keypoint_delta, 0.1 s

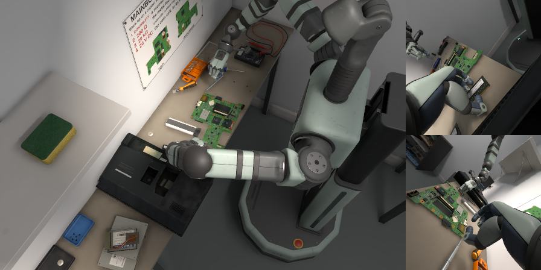R 21 1138 899, -16 94 -30, -47 -34 -81, 6, tips 14 26 90, 15 53 92, 5 37 63, -9 34 56. L -62 1224 593, 0 100 0, -58 0 -81, 18, tips 13 -18 90, 14 -60 91, 5 -36 63, -8 -34 56. Base. Camera 1971, -3 87 49, 100 4 0

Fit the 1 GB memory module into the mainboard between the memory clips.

R500500500502501503498498495t500500500i500500500m500500500r500500500 L500502499502499503496500495t500498501i501504501m500499500r500500500 B500500500
